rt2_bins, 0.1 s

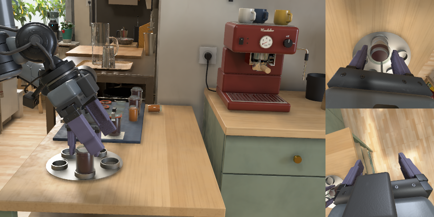R 451 -290 1049, 56 -6 -82, -9 -100 1, 94. L 354 31 882, 0 0 -100, -100 9 0, 61. Base. Camera 550 -958 1302, 2 96 -28, 100 -1 4

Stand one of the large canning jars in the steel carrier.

0 128 128 128 128 128 128 0 128 128 128 128 128 128 68 128 128 128
